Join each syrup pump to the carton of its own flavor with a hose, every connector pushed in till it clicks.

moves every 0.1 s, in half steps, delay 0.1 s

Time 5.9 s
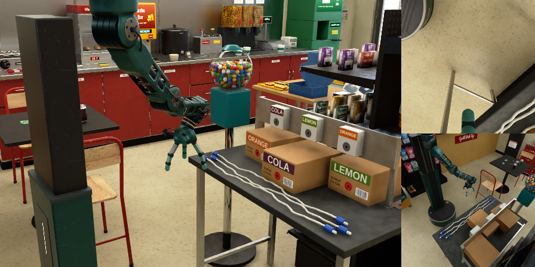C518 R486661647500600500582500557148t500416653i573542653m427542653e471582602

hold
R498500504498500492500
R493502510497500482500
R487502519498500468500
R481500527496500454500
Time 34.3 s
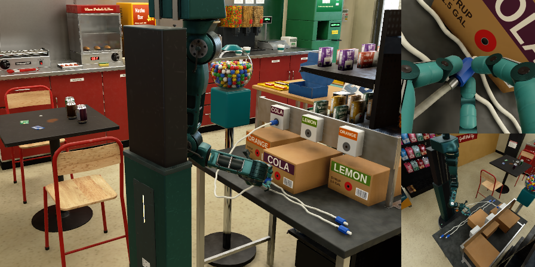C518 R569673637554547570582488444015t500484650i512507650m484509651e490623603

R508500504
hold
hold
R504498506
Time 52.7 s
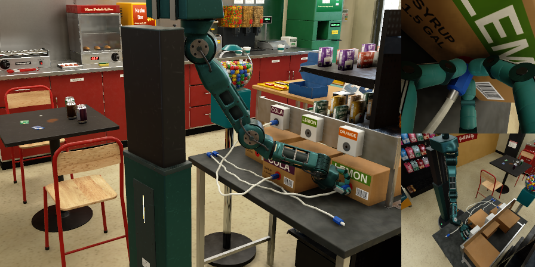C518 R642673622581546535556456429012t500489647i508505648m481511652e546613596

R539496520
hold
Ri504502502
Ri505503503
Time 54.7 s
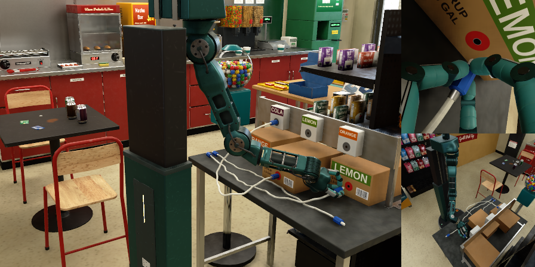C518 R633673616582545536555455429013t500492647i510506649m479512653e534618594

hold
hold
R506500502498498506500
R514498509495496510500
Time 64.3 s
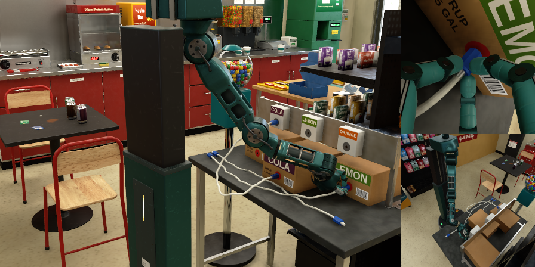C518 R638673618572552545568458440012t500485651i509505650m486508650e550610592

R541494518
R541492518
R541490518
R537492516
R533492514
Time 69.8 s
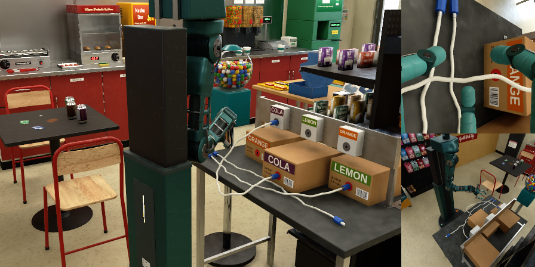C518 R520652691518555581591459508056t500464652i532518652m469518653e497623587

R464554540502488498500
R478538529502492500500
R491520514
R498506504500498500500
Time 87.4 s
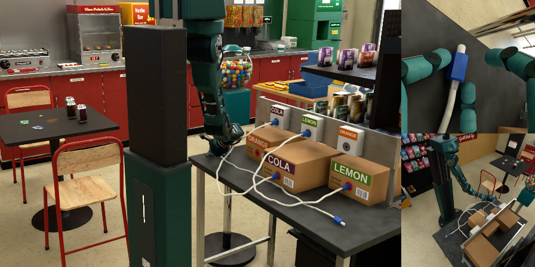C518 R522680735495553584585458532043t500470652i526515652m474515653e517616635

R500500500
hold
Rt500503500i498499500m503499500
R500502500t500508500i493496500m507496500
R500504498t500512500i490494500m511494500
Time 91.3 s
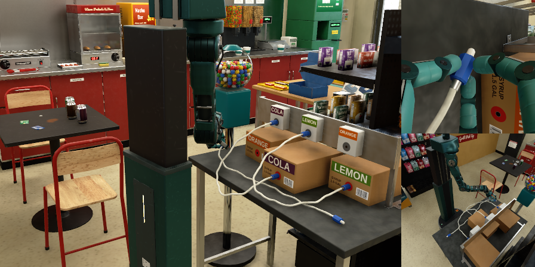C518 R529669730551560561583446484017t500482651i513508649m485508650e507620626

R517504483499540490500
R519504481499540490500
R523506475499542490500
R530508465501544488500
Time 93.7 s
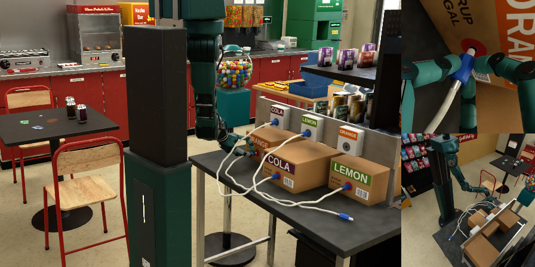C518 R561673712588547510544430444017t500482651i513508649m485508650e508618633

R519498511
R521496513
R525494515
R527494515
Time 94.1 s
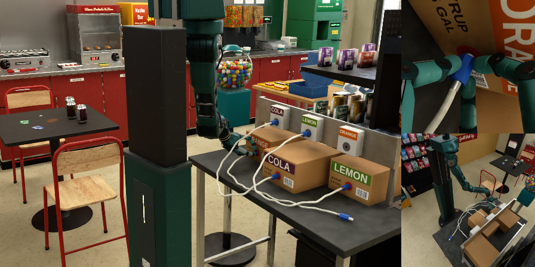C518 R564672713588547510544430444017t500482650i513508649m485509650e509617635

R529494518502500498500
R527496513
R525494511i500500501
Ri500500502
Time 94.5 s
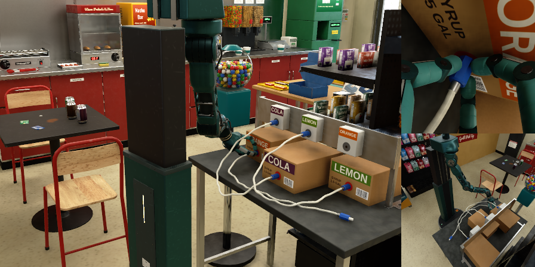C518 R565672714588547510544430444015t500483650i511506647m485509650e510616637

Ri500500503
R525494511i502501503
Ri503502503
R518496507i504502502
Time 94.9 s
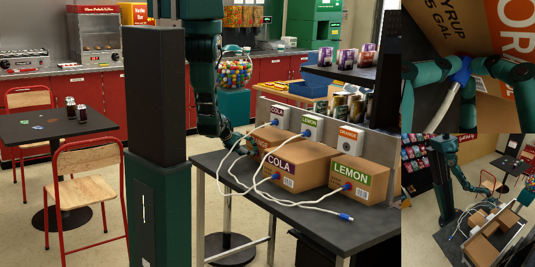C518 R565673714587548510544430444014t500483650i510506649m485509650e510616637

R508498504
R502500500i501501499
R498500498i502501497
R498500498i503502496
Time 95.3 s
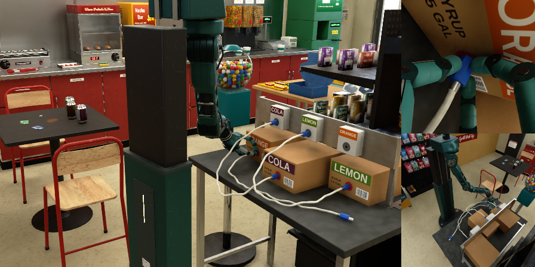C518 R565673714588547510544430444015t500483650i511506649m485508650e510616636

Ri501501499
R498500500i500500501
hold
Rt500525485i502501501m532481474
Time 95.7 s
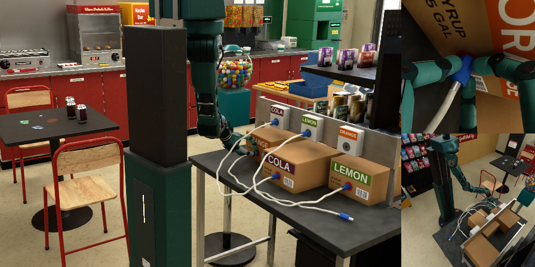C518 R565673714588547510544430444016t500483650i512507647m485508650e510616636

Rt500489501i505503500m499500497
R498500498t500483500m490505498
Rt500480500i507504499
Rt500488500i508505499m490506498
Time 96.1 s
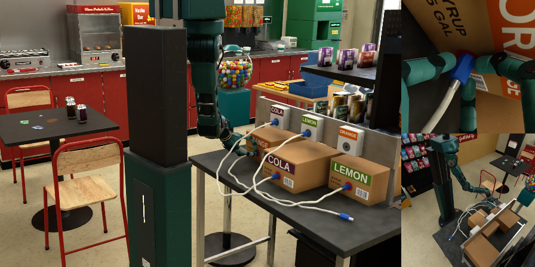C518 R565673714588547510544430444028t500472650i515509647m482511648e510616635

Rt500504500i503501499m492504501
Rt500511500i500500501m498501502
Rt500511500i498499502
Ri497498503m503498502
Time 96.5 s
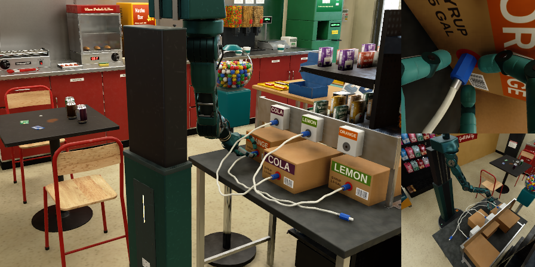C518 R564673714588546510543430444038t500470650i518511646m473515649e510616635

Rt500503500i496498503
Ri496498502
Ri497498500
Ri500500497
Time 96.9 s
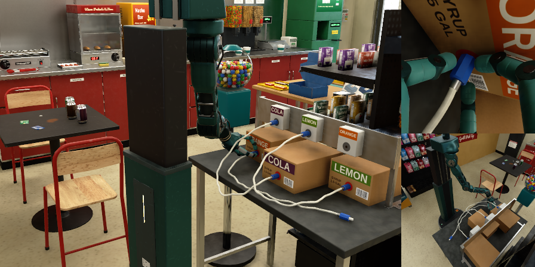C518 R564673714588546510543430444029t500476650i514508650m476514651e510616635

Rt500494503i511507503m499501502
R490488499t500489503i517510504m494504502
R476472501t500488502i517510504m493504501
R459456514i515509503
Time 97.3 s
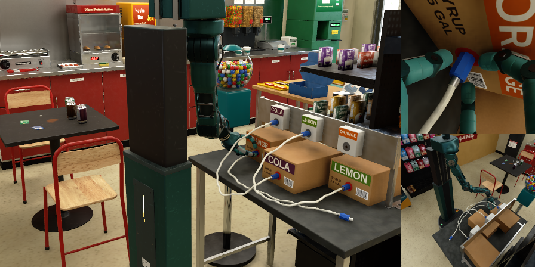C518 R563671714588547510544430444042t500469653i522513651m473515652e509617635

R444446529i510506501
R434430537500504500500i503502500m498501500
R430414532502510500500i499499500
R444404501506516502500
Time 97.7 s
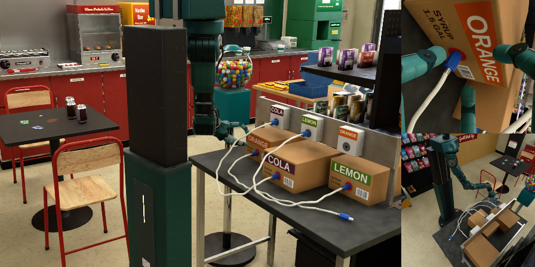C518 R550657720588547509543430442058t500464653i534519652m469518652e505616638

R466402460510524503500
R492414421512526503500
R517430399512526505500
R536448390512526505500
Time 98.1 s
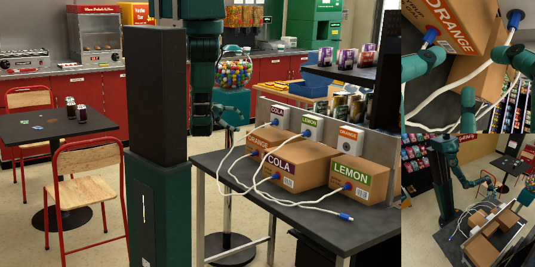C518 R544638709587549499535436431056t500464653i532518653m469518652e502616636

R546462388512526503500
R554474387512526503500
R560480387512524503500
R562486387510524501500
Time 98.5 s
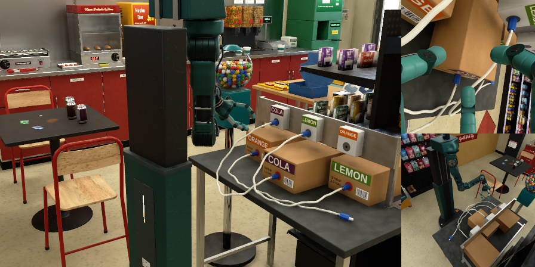C518 R554630685584553488523445420056t500464653i532518653m469518652e504622622

R564492387510524501500
R568496389510524501500
R568498391510524501500
R566502393510526501500
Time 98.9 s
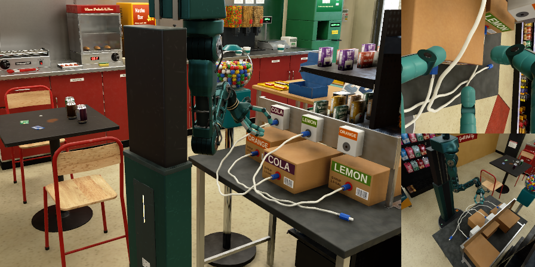C518 R569628660580556479510452413056t500464653i532518653m469518652e505624607

R566508393508526498500
R568514393508524498500
R569520397506524498500
R569530399504526496500
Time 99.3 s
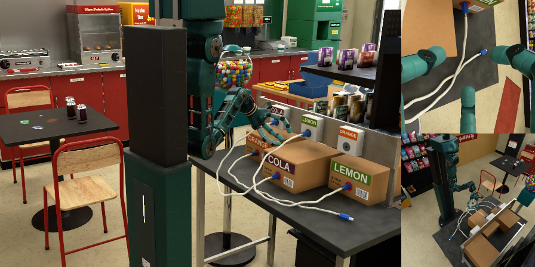C518 R583630637575558468493459409056t500464653i532518653m469518652e501624598

R569538401504526496500
R567546403502524498500
R565554407500522498500
R563566413498520496500
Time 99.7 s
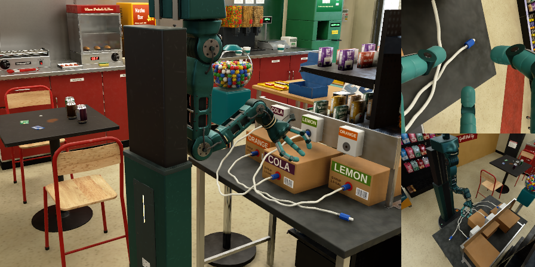C518 R598639615569558456476461411056t500464653i532518653m469518652e499624598

R558578419496520496500
R552582429496516498500
R543582438494512500500
R532568454494510500500
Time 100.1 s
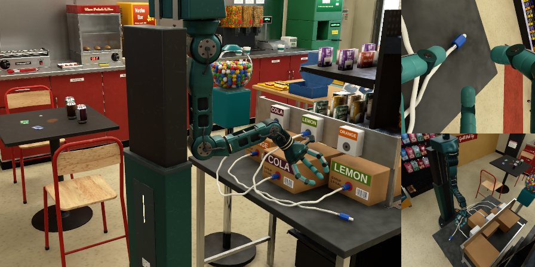C518 R610655597563556446463460416056t500464653i532518653m469518652e502624600

R522552469496506500500
R513530483498504498500
hold
R500502500
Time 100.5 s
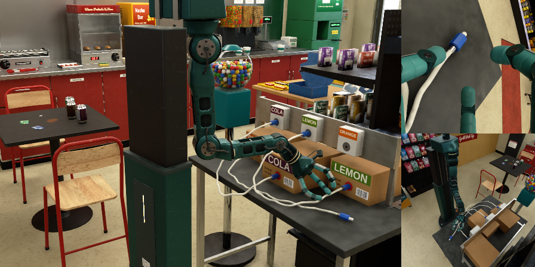C518 R614665591560554441458458419056t500464653i532518653m469518652e506624600

hold
Rt500501500i499499500
R506506496500498502500t500505500i495497500m505497500
R515512489m509495500
R525518477500498500500t500505500i495497500
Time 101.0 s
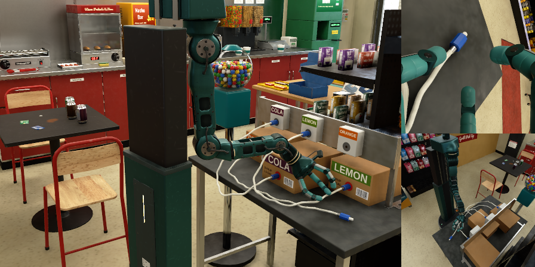C518 R614665591560554441459458419054t500465653i530518653m469518652e507624600

R534526470500496500500t500505500i495497500m504498500
R538532464500496500500t500505500m502499500
R540536462500496500500t500507498i491495497m508495497
R532538470500496500500t500501500i499500500m500500501
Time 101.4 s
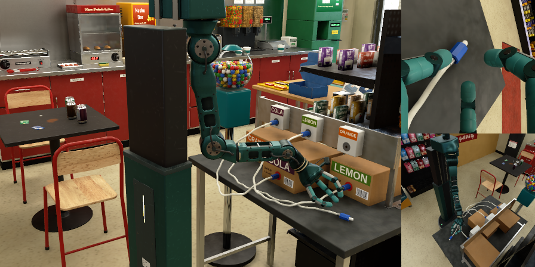C518 R621671584562554442461457418039t500472652i524514653m476514652e513624600

R523534479
R515530487t500499501i502501501m497502501
R509524490m499501500
R502516496
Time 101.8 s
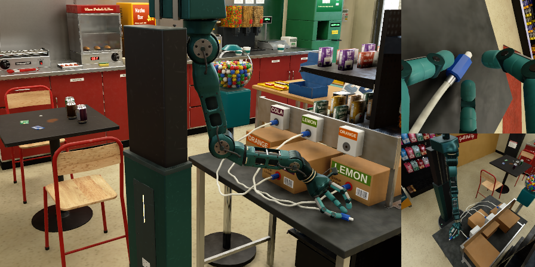C518 R627678579563554443462457418036t500473652i523513652m477513653e520623599

R502504498
hold
Rt500499500
Rt500501500
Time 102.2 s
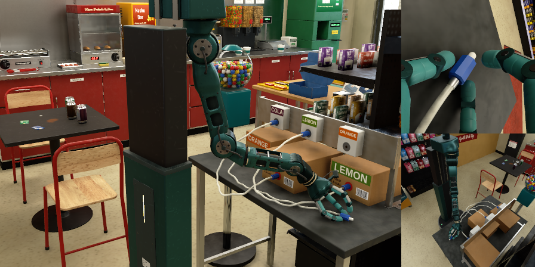C518 R627680578563554444462457418035t500474652i523513652m477513652e521622599

R500502502t500506500i495497500m505497500
R500504502t500511500i490494500m510494500
R498506502t500506498i491495497m509495497
R498504502t500517491i478487487m522487487
R498504502t500516491i480489487m522488486
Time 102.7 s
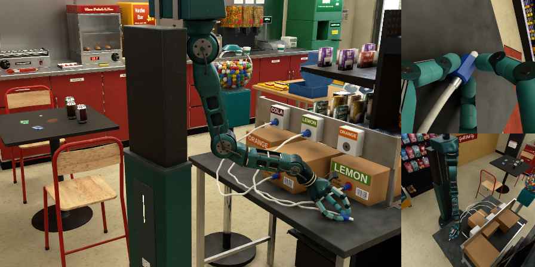C518 R627681579563554444462457418020t500481652i514508651m483510652e521622599

Rt500518492i484491490
Rt500520490i485491491m523487486
Rt500524487i481489487m527484481
Rt500527483i478487482m531482476
